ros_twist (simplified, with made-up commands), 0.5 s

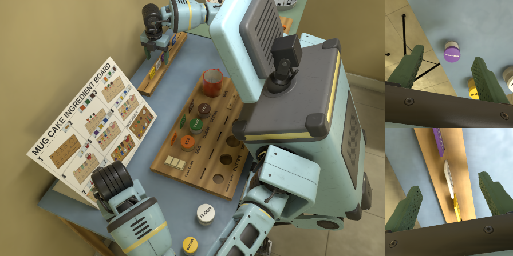R 659 -220 76, 0 0 -100, -100 -1 0, 75. L 413 447 146, 0 0 -100, -59 -81 0, 64. Base. Camera 143 640 941, 22 -54 -81, -93 -37 -1

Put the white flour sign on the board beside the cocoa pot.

right_twist: {linear: {x: 0.000, y: 0.001, z: -0.045}, angular: {x: 0.00, y: 0.00, z: 0.00}}
right_gripper: {position: 0.018}
left_twist: {linear: {x: 0.000, y: 0.000, z: 0.000}, angular: {x: 0.00, y: 0.00, z: 0.00}}
left_gripper: {position: 0.064}
cmd_vel: {linear: {x: 0.000, y: 0.000}, angular: {z: 0.000}}
